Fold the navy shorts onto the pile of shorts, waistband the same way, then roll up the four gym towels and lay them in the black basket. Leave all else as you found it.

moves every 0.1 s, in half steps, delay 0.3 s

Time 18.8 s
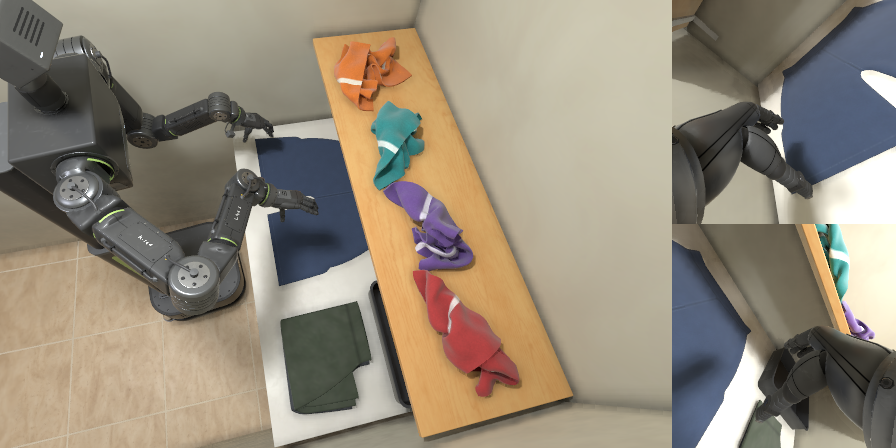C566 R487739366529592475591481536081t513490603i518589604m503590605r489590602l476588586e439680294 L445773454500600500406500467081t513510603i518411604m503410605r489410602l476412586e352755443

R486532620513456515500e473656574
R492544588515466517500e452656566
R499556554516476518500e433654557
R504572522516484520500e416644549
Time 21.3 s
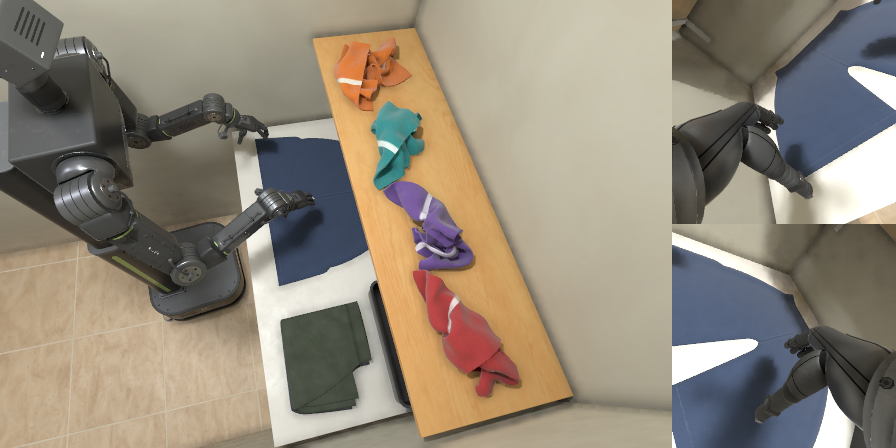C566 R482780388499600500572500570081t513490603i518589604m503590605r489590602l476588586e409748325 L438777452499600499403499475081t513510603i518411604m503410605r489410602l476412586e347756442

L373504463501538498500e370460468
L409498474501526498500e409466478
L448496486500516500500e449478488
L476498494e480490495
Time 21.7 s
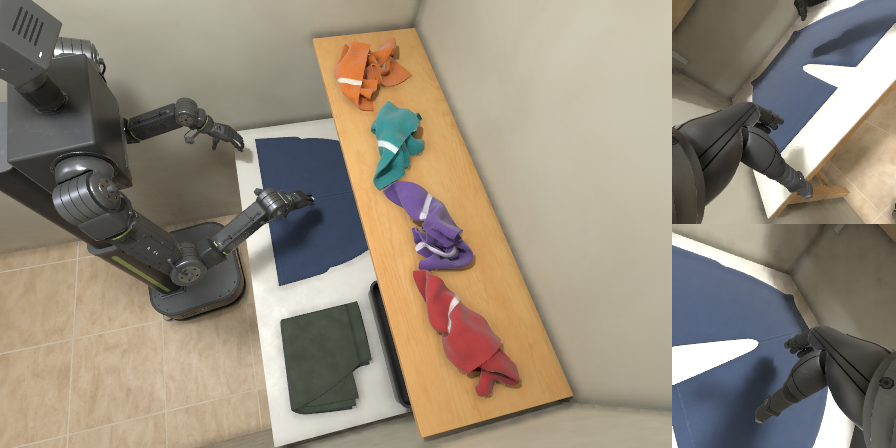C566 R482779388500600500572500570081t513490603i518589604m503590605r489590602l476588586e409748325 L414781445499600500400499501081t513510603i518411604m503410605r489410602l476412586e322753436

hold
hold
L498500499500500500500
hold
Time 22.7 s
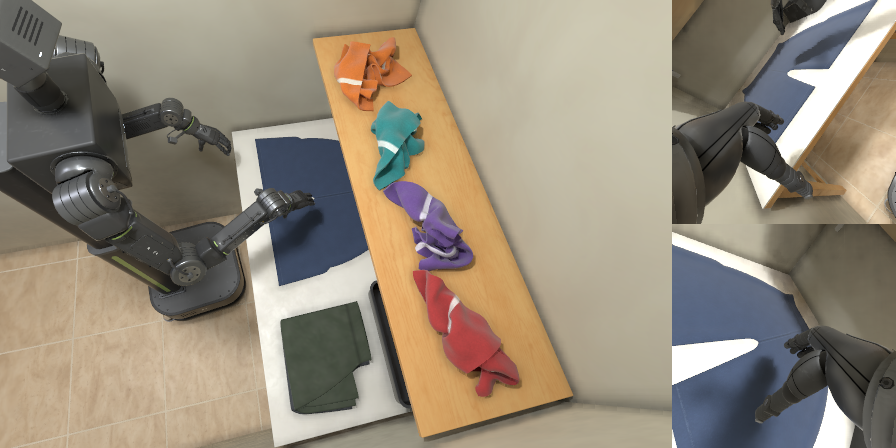C566 R482780388500600500572500570081t513490603i518589604m503590605r489590602l476588586e409748325 L405782443500600500401500510081t513510603i518411604m503410605r489410602l476412586e310749434

R498552499e500556500 L498552499e500556500
R498534499e502544499 L498536499e502546499
hold
hold
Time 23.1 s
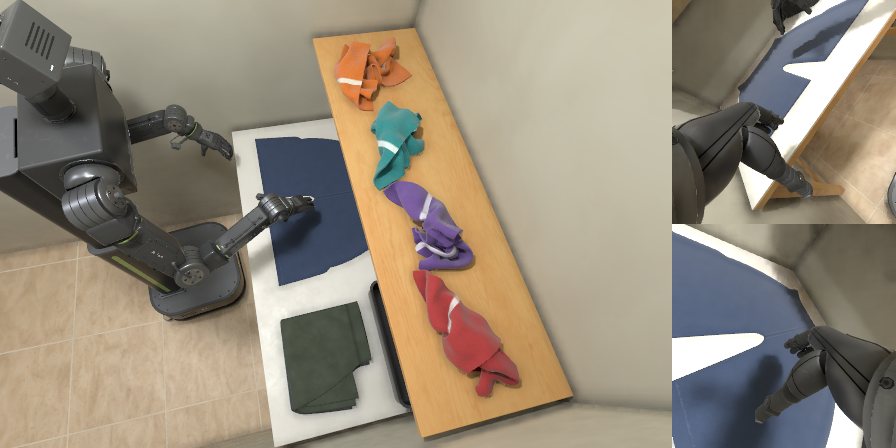C566 R482789388500600500572500570081t513490603i518589604m503590605r489590602l476588586e409756325 L405790443500600500401500510081t513510603i518411604m503410605r489410602l476412586e310757434

R498500501
R498500501
hold
hold
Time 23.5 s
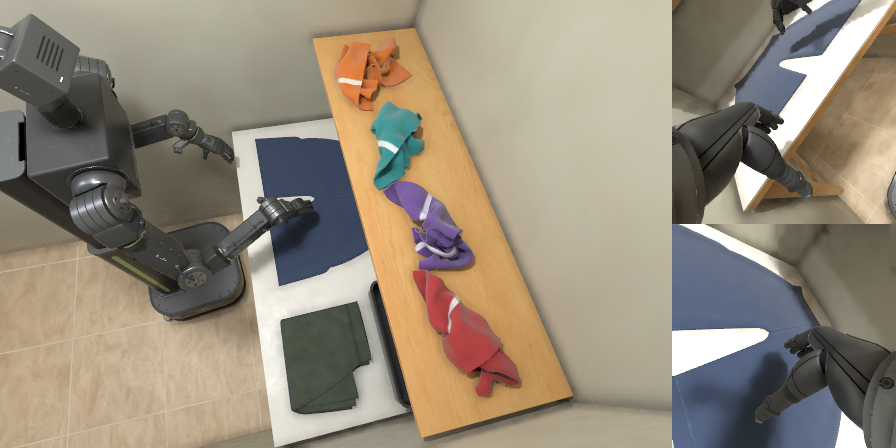C566 R482793388500600500572500570081t513490603i518589604m503590605r489590602l476588586e409762325 L405795443500600500401500510081t513510603i518411604m503410605r489410602l476412586e310763434

B501500501
B507498506
B518494516
B531490527
B543487537
B552485544
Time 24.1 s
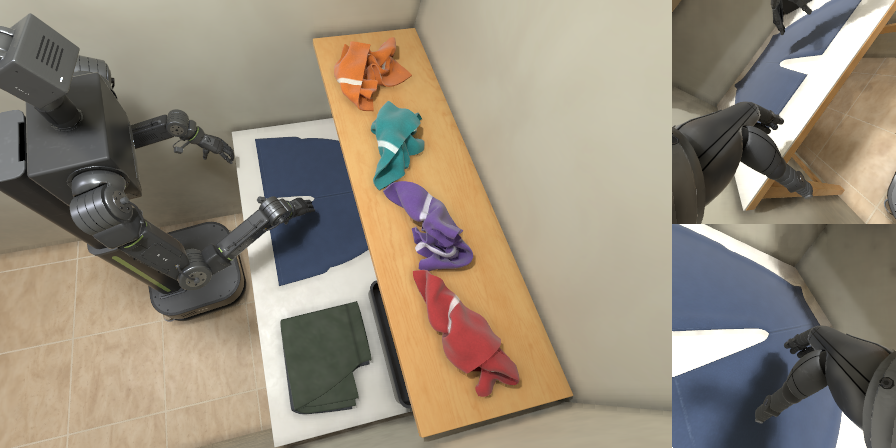C566 R482793388500600500571500570081t513490603i518589604m503590605r489590602l476588586e410762326 L405795443500600500400500509081t513510603i518411604m503410605r489410602l476412586e311763433

B557483550
L501500502 B560483552
B559483552
B556484549
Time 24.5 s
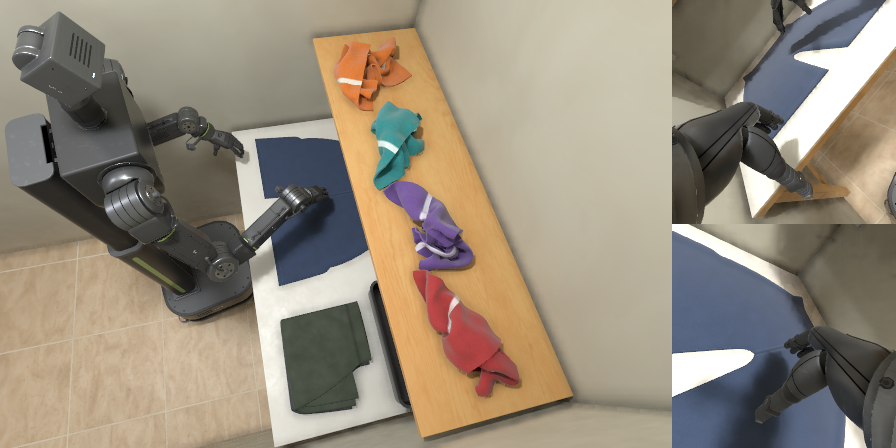C566 R498793403500600500564500577081t513490603i518589604m503590605r489590602l476588586e433762333 L416795450500600500400500500081t513510603i518411604m503410605r489410602l476412586e323763431

B550485544
B541488536
B530491526
B517495515
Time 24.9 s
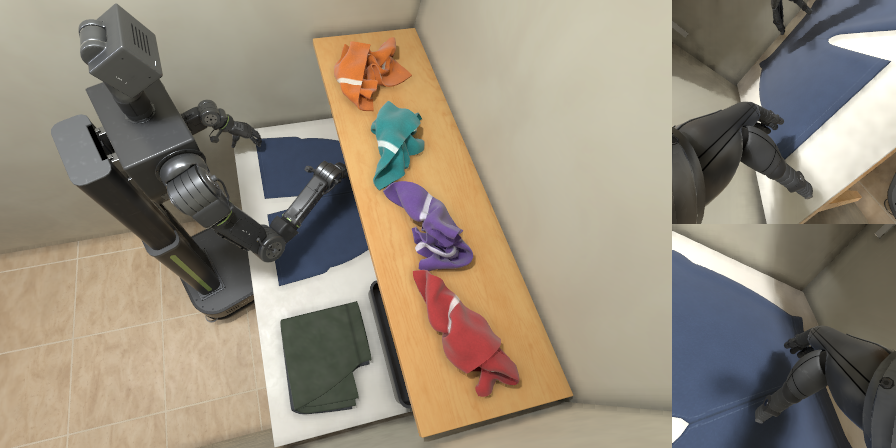C566 R520794428499600500552501585081t513490603i518589604m503590605r489590602l476588586e464762349 L431795462500600500401500485081t513510603i518411604m503410605r489410602l476412586e342763430

hold
hold
hold
hold
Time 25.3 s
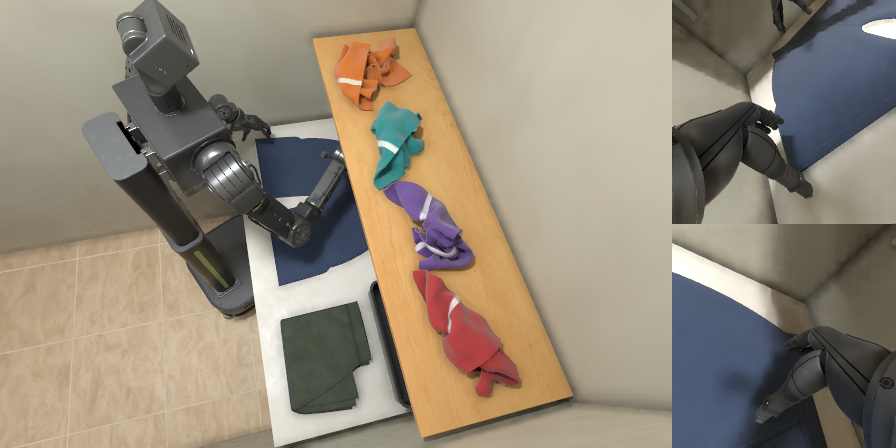C566 R530794443499600500545501589081t513490603i518589604m503590605r489590602l476588586e480762359 L439795470500600500403500477081t513510603i518411604m503410605r489410602l476412586e351763430

hold
hold
hold
hold
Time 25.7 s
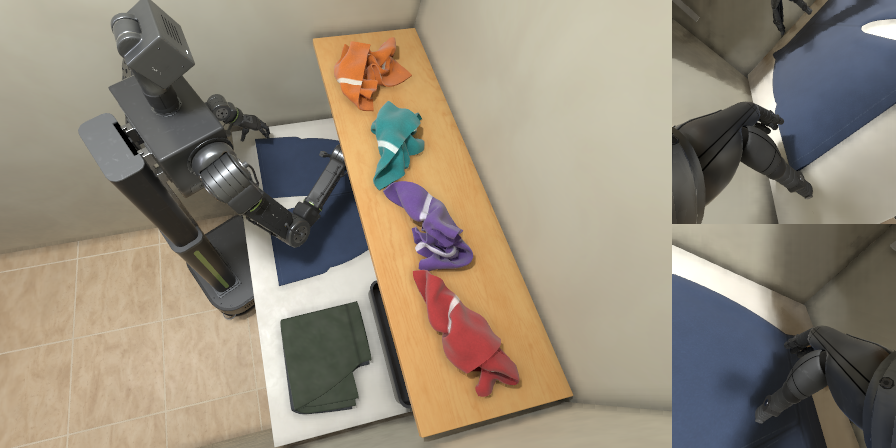C566 R528793442500600500545500589081t513490603i518589604m503590605r489590602l476588586e480762360 L438795470500600500403500477081t513510603i518411604m503410605r489410602l476412586e351763430

hold
hold
hold
R505500511500498500500t500505501i500495501m500495500r500495500l500497502 L501502502t500495501i500505501m500505500r500505500l500503502e496500509
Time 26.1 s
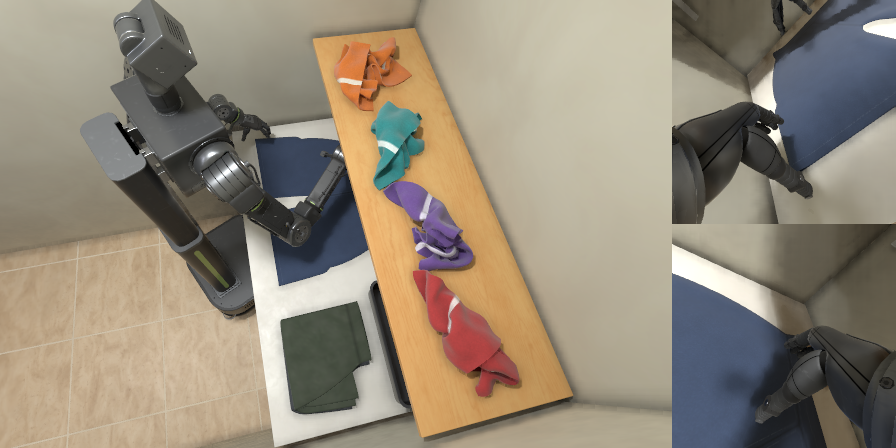C566 R529794443500600500545500589081t513490603i518589604m503590605r489590602l476588586e480762360 L438795470500600500403500477081t513510603i518411604m503410605r489410602l476412586e352763430

R511498524t500510501i500490501m500489500r500489500l500492504 L501506504t500490501i500510501m500511500r500511500l500508504e493502521
R521500544500496500500t500508501i500489501m500488500r500488500l500491504 L502510508t500492501i500511501m500512500r500512500l500509504e492502529
R527502559500494500500t500505500i500495500m500495500r500495500l500497501 L505514511t500495500i500505500m500505500r500505500l500503501e491504536
R533504565500492500500t500503500r500497500l500499501 L506518515500502500500t500497500r500503500l500501501e492502538
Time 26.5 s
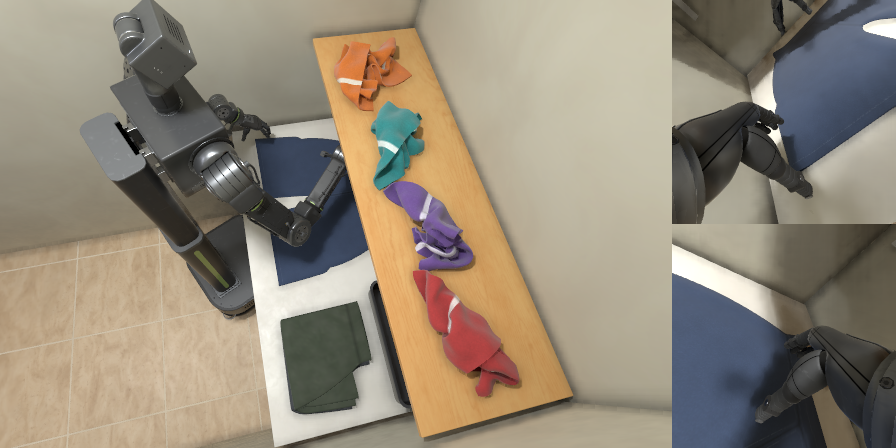C566 R529794443500600500545500589081t513491604i518588605m503589605r490589602l476587586e481761360 L438795470500600500403500477081t513509604i518412605m503411605r490411602l476413586e352763430

R534508569501490498500t500511501i500495500m500498500l500499501 L506520515t500488501i500505500m500502500l500501501e494502537
R534512567501490498500t500502500i500499500 L506524513t500498500i500501500e493502535
R532516568501488498500t500510500i500496500m500497500 L505526511t500491500i500504500m500503500r500501500e493502535
R533522565502488499500t500497499i500501500m500499500e536458567 L505530511t500503499i500499500m500501500
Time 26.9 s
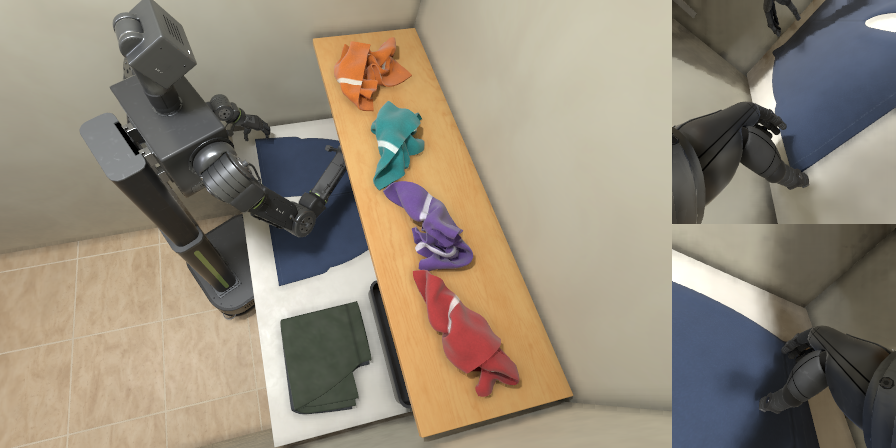C566 R533794451499600499542501591066t513500605i518578606m503579605r490579602l476581589e485759368 L439797472500600500403500477066t513500605i518422606m503421605r490421602l476419589e350763435

R532528562502488499500e538452566 L505532511
R528536548502490499500 L503530510
R521542536501492498500 L504524505
R512540521501494498500 L501518502
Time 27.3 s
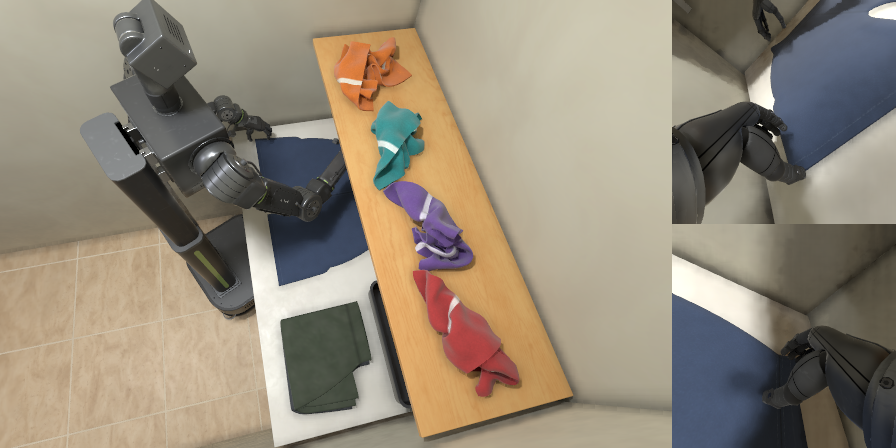C566 R539797462499600500536501593055t513507605i518575606m503576605r490577602l476579590e489754380 L440801474500600500402500478056t513493605i518425606m503424605r490423602l476421590e349764441

R506532513 L500512500
R504520505
R501510502500498500500
hold
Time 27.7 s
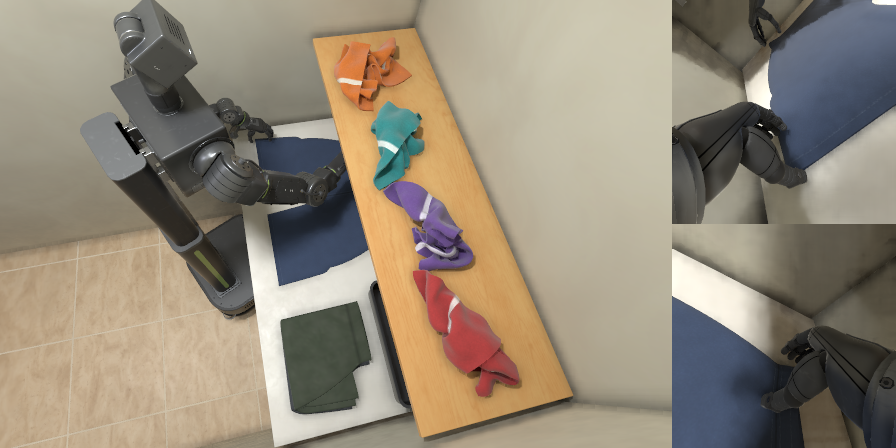C566 R543804469500600500531500595061t513502604i518576606m503576605r490577602l476578591e493748389 L441806475500600500402500478061t513497604i518424606m503424605r490423602l476422590e350764442

hold
hold
hold
hold
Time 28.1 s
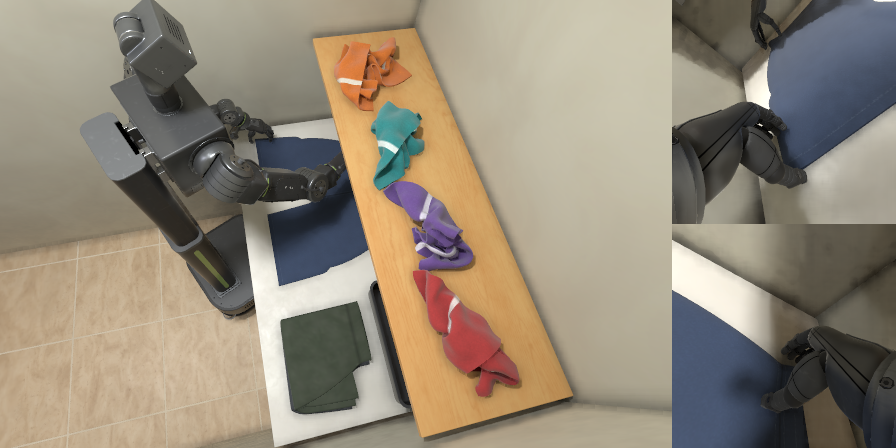C566 R544806470500600500530500595061t513502604i518576606m503576605r490577602l476578591e493747391 L441807475500600500402500478061t513497604i518424606m503424605r490423602l476422590e350764442

hold
R501498498
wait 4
R498502499 L498502499
R498506499 L498506499
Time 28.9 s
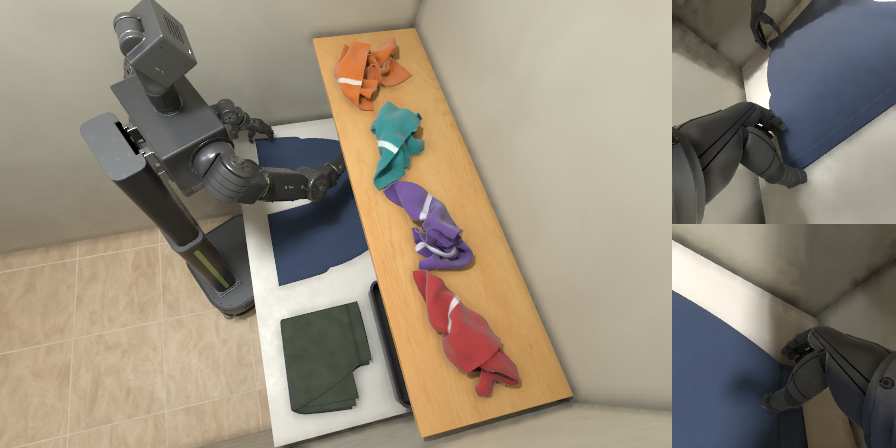C566 R544806470500600500530500595061t513502604i518576606m503576605r490577602l476578591e493746391 L441807475500600500403500478061t513497604i518424606m503424605r490423602l476422590e350764442

R498512499 L498512499
R499518498 L499516498
R499520498 L499518498
R498520499 L499518498
R498516499 L498516499
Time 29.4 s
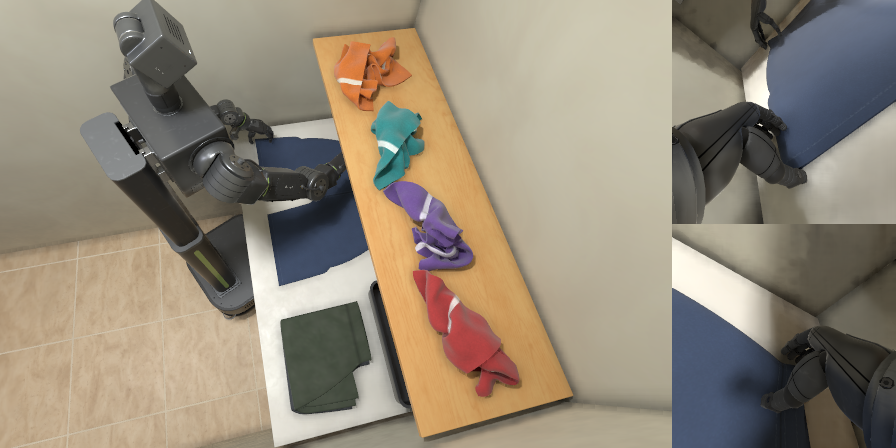C566 R544808470500600500530500595061t513502604i518576606m503576605r490577602l476578591e493746392 L441808475500600500402500478061t513497604i518424606m503424605r490423602l476422590e350764442

R498512499 L498512499
hold
hold
Rt501500501 Lm500500501
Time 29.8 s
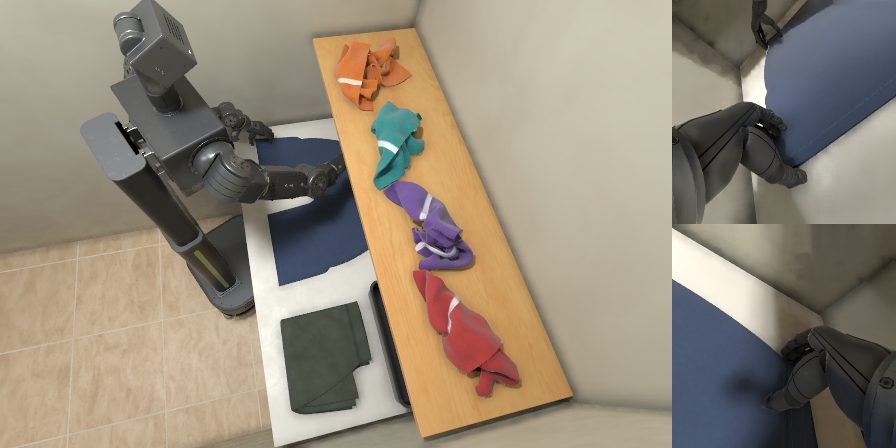C566 R544811470500600500530500596061t512502604i518576606m503576605r490577602l476578591e493745393 L441810475500600500403500478061t513497604i518424606m503424605r490423602l476422590e350764442

hold
Rm500501500
hold
Rt501504500i500496500m500495500r500495500l501495501 L499506498t500494501i500504500m500505501r500505500l501505501
R499504496t501503500 L499504498
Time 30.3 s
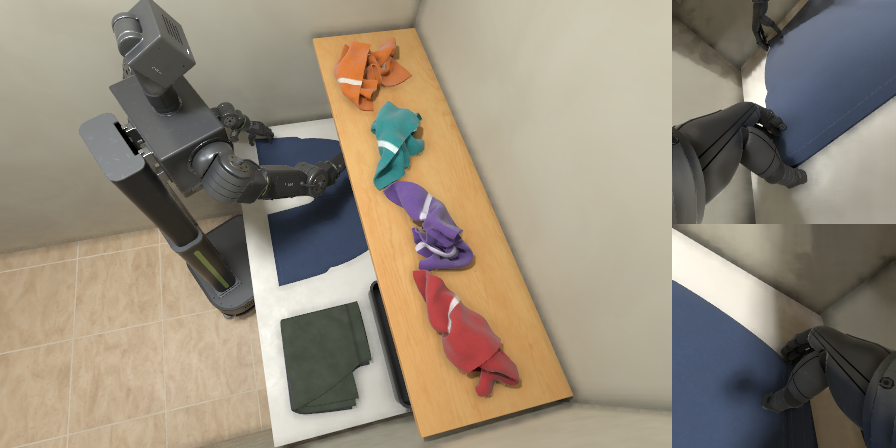C566 R544811470500600500530500595061t512502605i518576606m503576605r490577602l476578591e493745395 L441811475501600500403501478061t513497604i517424605m503424605r490423602l476422590e350764442

Ri500496500m500495500r500495500l500496501 Lt500495500i500505500m500505500r500505500l500504501
Rt501505500i500496500m500495500r500495500l500495500 L498504499t500497500i500505500m500505500r500505500l500505500
Ri500496500m500495500r500495500l500495500 Li500505500m500505500r500505500l500505500
Rt500505500i500496500m500495500r500495500l500496500 Lt500496500i500505500m500505501r500505500l500504500
Rt500506500i500496500m500495500r500495500l500495500 Li500505500r500505500l500505500
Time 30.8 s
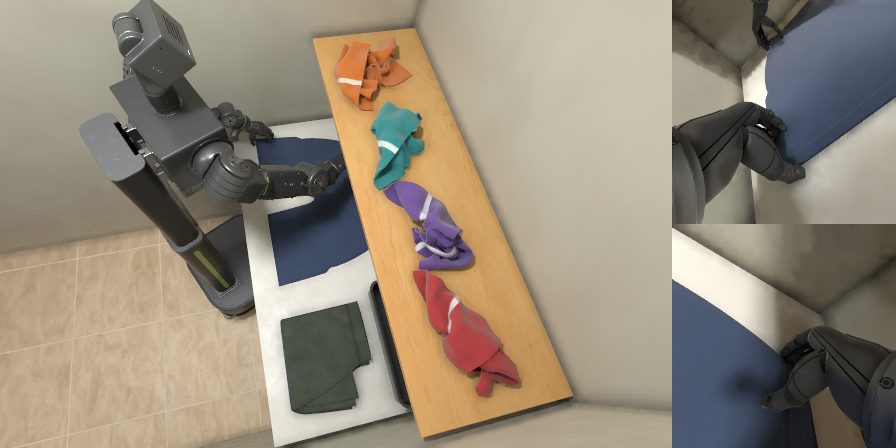C566 R544811470499600499530501595057t512502605i518572606m503572605r490573602l477573592e493745394 L441811475501600500403501478054t513492605i517426605m503425605r490428602l477426592e350764442

Ri500495500m500495500r500495500l500495500 Li500505500m500505500r500505500l500505500
Rt500506500i500495500m500495500r500495500 Lt500496500i500505500r500505500
Rt500507500i500495500m500495500r500495500l500495500 Li500505500m500505500r500505500l500505500
Ri500495500m500495500r500495500l500495500 Lt500496500i500505500m500505500r500505500l500505500
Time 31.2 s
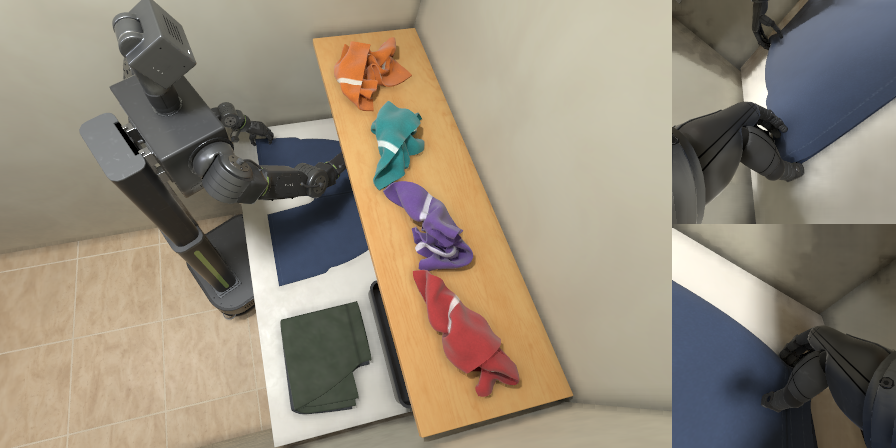C566 R544811470499600500530501595051t512503604i518568606m503566605r490567602l477568592e493745394 L441810475501600500403501478048t513489605i517429605m503428605r490434602l477432592e350764442

Rt500507500i500494500m500495500r500495500l500495500 Lt500496500i500505500r500505500l500505500
Rt500502500i500494500m500495500r500495500l500495500 Lt500496500i500505500m500505500r500505500l500505500
Ri500493499m500495500r500495500l500495500 Lt500495500i500505500r500505500l500505500
Ri500493499m500495500r500494500l500495500 Lt500495500i500505500m500505500r500505500l500505500
